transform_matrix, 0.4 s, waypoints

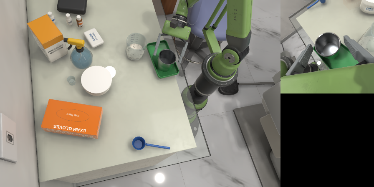R 249 -68 70, 40 71 -58, 87 -49 0, 99. Camera 575 398 927, -19 -35 -92, -97 22 11
matrix: 0.280 0.874 0.398 0.249 0.504 -0.486 0.714 -0.068 0.817 0.001 -0.576 0.070; gripper: 0.099

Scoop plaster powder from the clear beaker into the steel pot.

matrix: 0.223 0.940 0.256 0.246 0.638 -0.340 0.691 -0.049 0.737 0.010 -0.676 0.108
